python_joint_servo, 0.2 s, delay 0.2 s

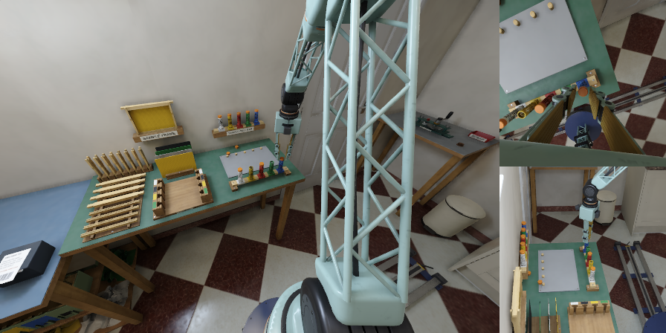R joints 22 33 109 0 38 8, 693 -271 136, 0 0 -100, -50 -87 0, 35. Torso joints 160. Camera 59 179 710, 70 -28 -66, -37 -93 0
arm.servo_j([0.386, 0.579, 1.906, -0.006, 0.656, 0.145])
arm.gripper.move(0.035)
torso.move(0.160)

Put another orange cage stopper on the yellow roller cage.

arm.servo_j([0.306, 0.582, 1.826, -0.011, 0.716, 0.220])
arm.gripper.move(0.040)
